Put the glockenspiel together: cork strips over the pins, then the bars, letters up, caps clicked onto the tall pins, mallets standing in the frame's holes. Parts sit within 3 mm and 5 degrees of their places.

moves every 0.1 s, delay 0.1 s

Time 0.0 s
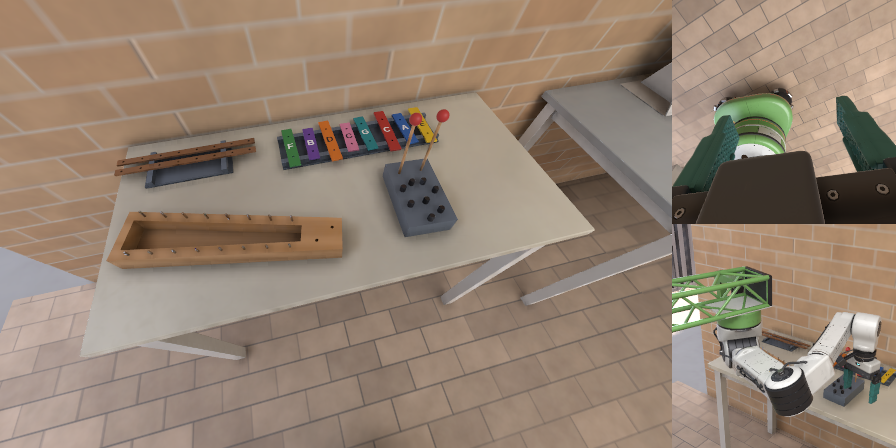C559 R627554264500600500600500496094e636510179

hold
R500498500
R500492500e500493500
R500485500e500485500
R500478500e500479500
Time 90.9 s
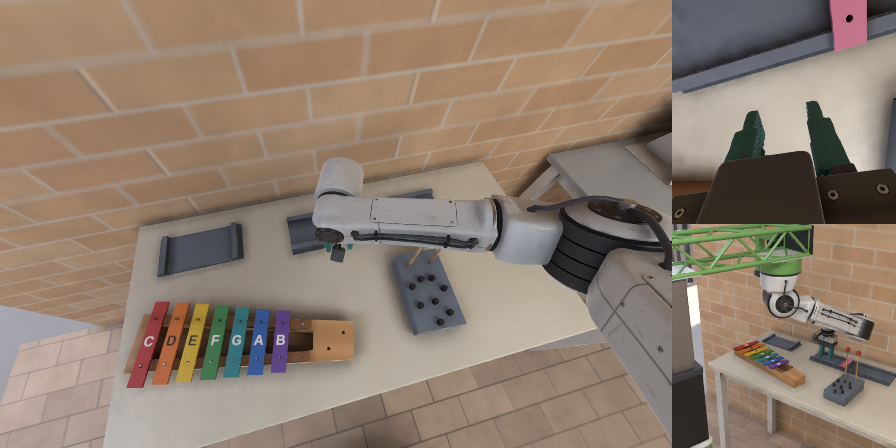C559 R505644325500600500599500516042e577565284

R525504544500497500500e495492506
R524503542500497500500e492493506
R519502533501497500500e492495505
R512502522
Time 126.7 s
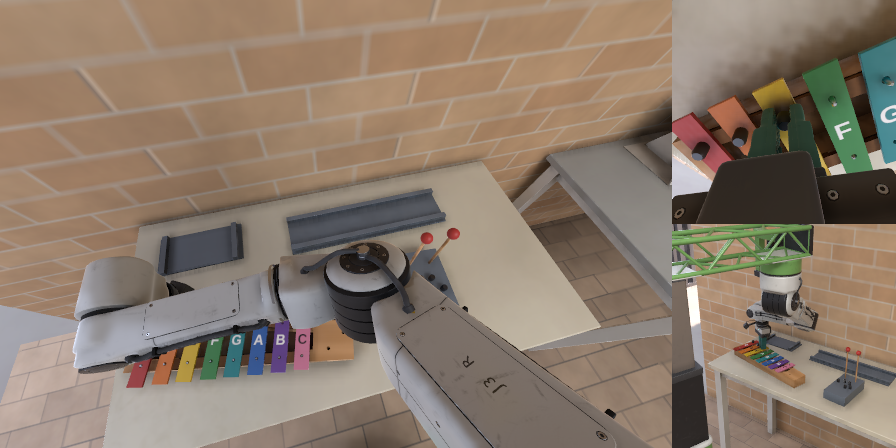C559 R425645277500600500597500475013e510576274

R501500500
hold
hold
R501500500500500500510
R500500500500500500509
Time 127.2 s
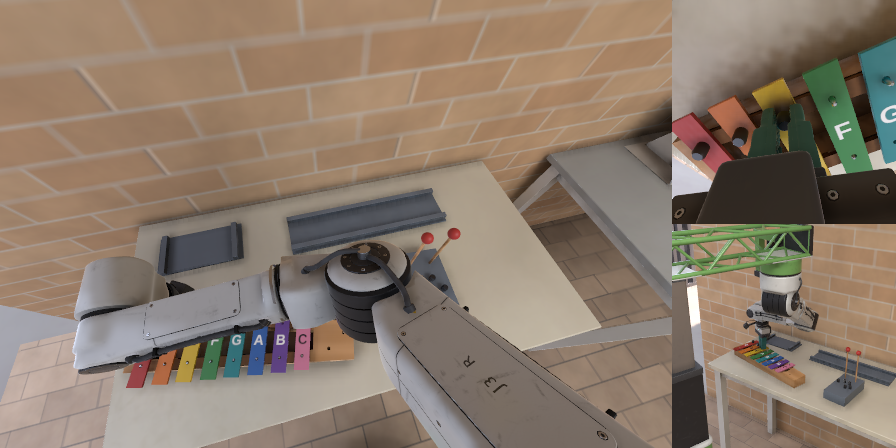C559 R425645277499600500597501475013e511576274

hold
hold
hold
hold
R501492500
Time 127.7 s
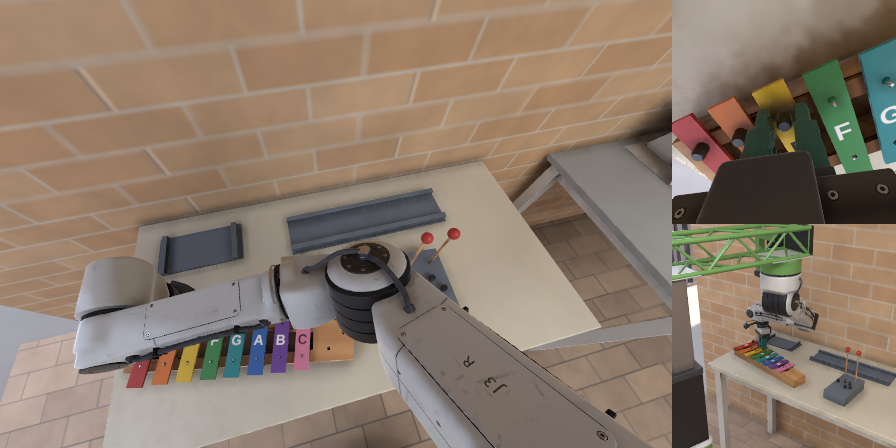C559 R425645277500600500597500475022e511576274

R502480500e503490508
R512476500
R529482499
R544492499
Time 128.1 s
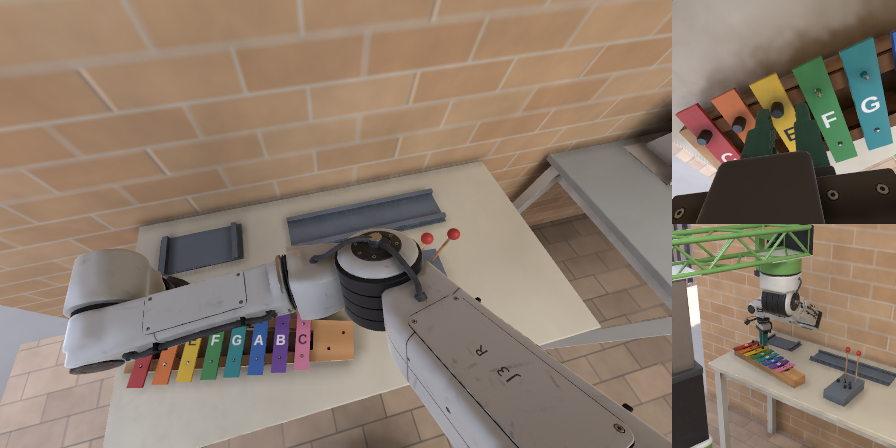C559 R431638276499600500597501475022e518574278

R551498500e549512508
R553501499e551510506
R554502499e552510502
R555503499e553510498
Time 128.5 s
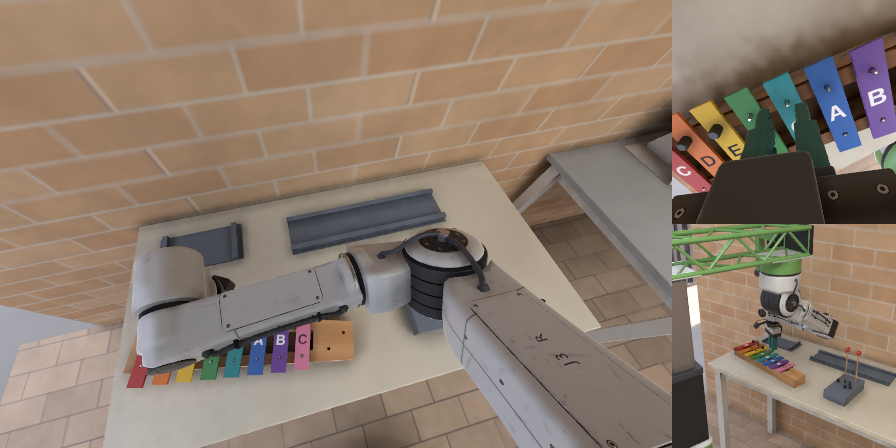C559 R454637276499600500597501475022e540579280

R555503499e553507495
R555502499e553504493
R555502499e553502491
R555502499e553500489
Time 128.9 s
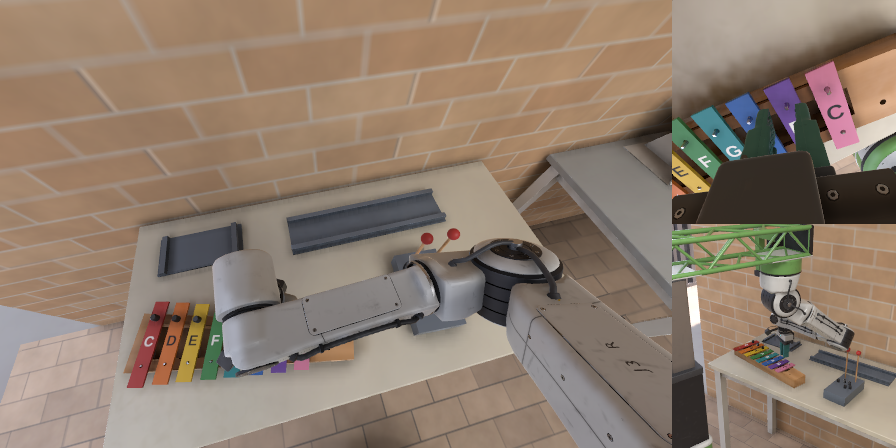C559 R477638276499600500597501475022e563582277

R555502500e553496486
R555502500e552493484
R555503499e552490482
R555503499e551488479
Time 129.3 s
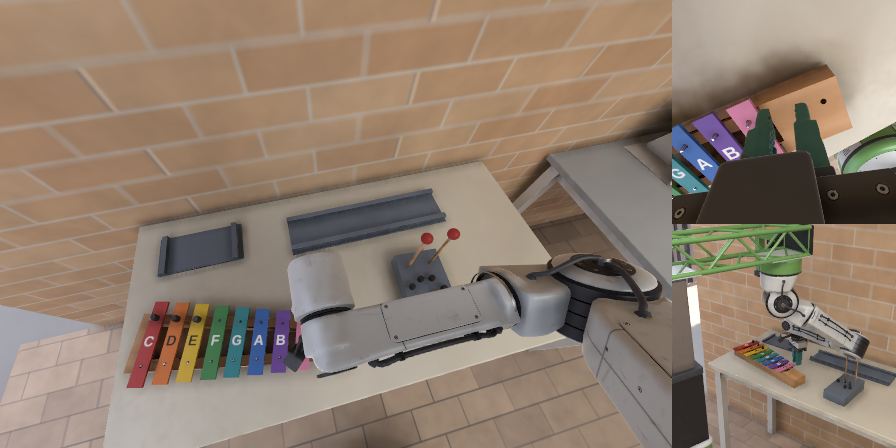C559 R500639276499600500597501475022e586579270

R555502500e550484477
R554502500
R554502499
R555502499
